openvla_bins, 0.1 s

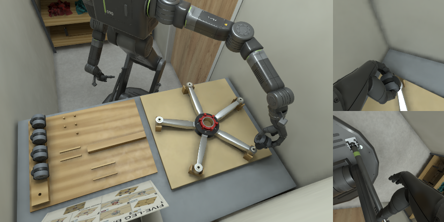R -446 -252 1643, 70 3 71, -71 13 69, 96, tips 15 -12 123, 21 106 124, 4 106 125, -12 107 122, -28 104 102. L 428 130 920, -43 61 67, -87 -48 -12, 44, tips 15 -17 124, 23 -76 125, 6 -76 125, -10 -42 56, -22 -41 51. Base. Camera 1776, 11 -54 -84

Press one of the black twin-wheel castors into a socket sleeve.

128 128 128 128 128 128 255 128 128 128 128 128 128 128 128 128 128 128 128 128 128 128 128 130 131 128 128 128 78 128 128 128 128 128 128 128 128 128 128 128 128 128 128 128 128 128 128
